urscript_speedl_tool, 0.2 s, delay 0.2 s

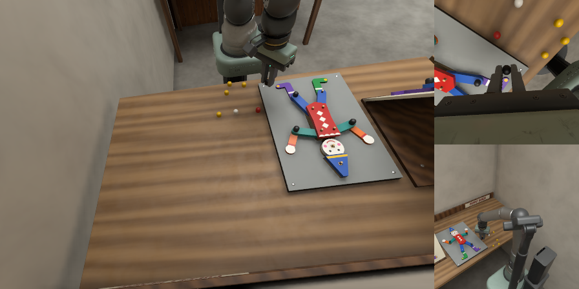R 114 433 473, -1 100 0, -70 0 72, 15. Camera 517, -8 86 51, 100 9 0

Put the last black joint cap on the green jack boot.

speedl(in_tool([-0.162, -0.187, 0.003, 0.00, 0.00, 0.00]), a=5)
rq_move(255)
